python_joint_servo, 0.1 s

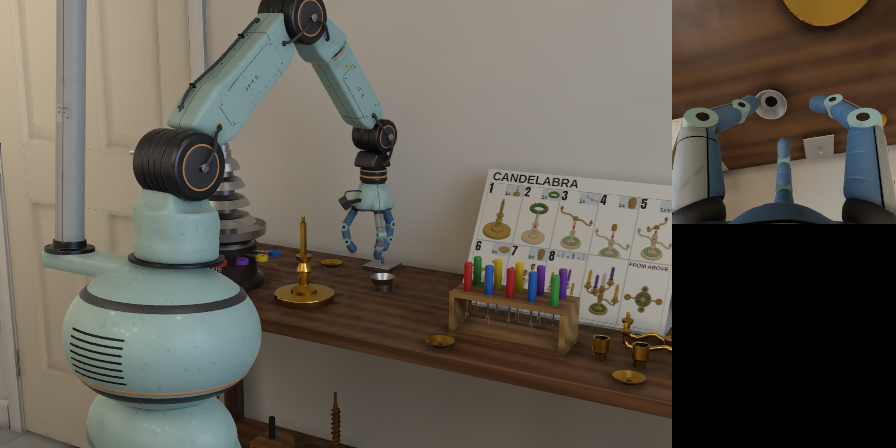R joints 10 39 98 3 39 -60, 507 -90 93, -1 2 -100, 68 74 1, 66, tips 0 -41 147, 35 20 146, -35 20 146. Torso joints 304. Base. Camera -1218 -1047 626, 83 50 -24, 52 -85 0
arm.servo_j([0.179, 0.674, 1.703, 0.052, 0.676, -1.047])
arm.gripper.move(0.066)
arm.move_thumb(0.000, -0.041, 0.147)
arm.move_index(0.035, 0.020, 0.146)
arm.move_middle(-0.035, 0.020, 0.146)
torso.move(0.304)
base.move(0.000, 0.000, 0.000)

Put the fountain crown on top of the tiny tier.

arm.servo_j([0.204, 0.745, 1.664, 0.048, 0.638, -1.068])
arm.move_thumb(0.000, -0.041, 0.146)
arm.move_middle(-0.036, 0.020, 0.146)
